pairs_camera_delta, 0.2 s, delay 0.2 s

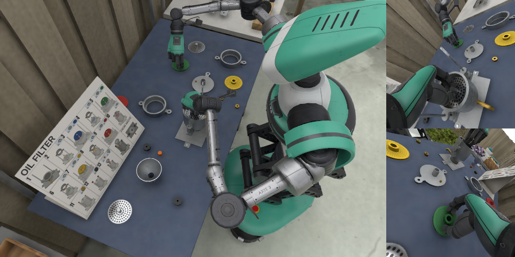R -61 -326 1381, 1 53 85, -5 85 -52, 37, tips 15 20 125, 24 73 126, 7 72 125, -10 40 66, -21 40 59. L 11 -71 1115, -2 48 88, 47 78 -41, 5, tips 15 -36 124, 23 -57 125, 6 -55 125, -10 -43 56, -22 -42 50. Base. Camera 1810, -1 -52 -85

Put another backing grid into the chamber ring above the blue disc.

R: position x=+0 y=+1 z=+1 grip=-17 thumb thumb_x=+1 thumb_y=+10 thumb_z=-1 index index_x=+0 index_y=-8 index_z=+0 middle middle_x=-1 middle_y=-7 middle_z=+0 ring ring_x=+0 ring_y=+0 ring_z=+0 little little_x=+0 little_y=+0 little_z=+0 | L: position x=+0 y=+0 z=+0 grip=+3 thumb thumb_x=+0 thumb_y=+2 thumb_z=+0 index index_x=+0 index_y=-2 index_z=+0 middle middle_x=+0 middle_y=-1 middle_z=+0 ring ring_x=+0 ring_y=+0 ring_z=+0 little little_x=+0 little_y=+0 little_z=+0 | base forward=+0 left=+0 turn_left=+0.0
